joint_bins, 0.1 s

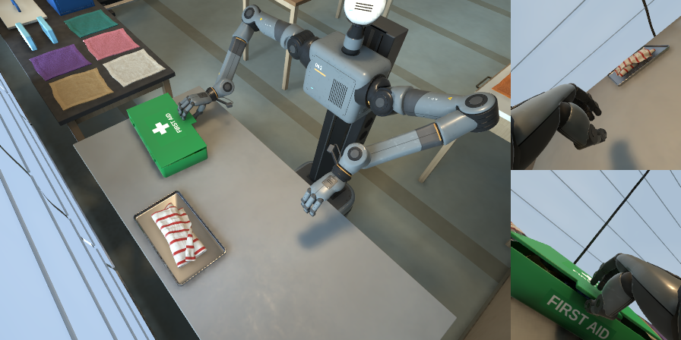R joints -1 94 -41 110 -53 -39 143, 561 -399 92, 67 -8 -74, 74 -8 67, 29, tips 17 24 124, 26 69 125, 6 69 125, -15 70 121. L joints 20 121 -40 143 32 -31 89, 499 296 182, 20 -1 -98, -98 2 -20, 26, tips 17 -26 123, 25 -68 124, 6 -68 124, -14 -68 121. Torso joints 631. Base. Camera 1020 594 1106, -40 -45 -80, -77 63 3

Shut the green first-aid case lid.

128 127 128 127 127 128 128 71 128 128 128 128 128 128 128 128 128 128 128 128 128 128 128 128 128 128 128 70 128 128 128 128 128 128 128 128 128 128 128 128 128 128 128 128
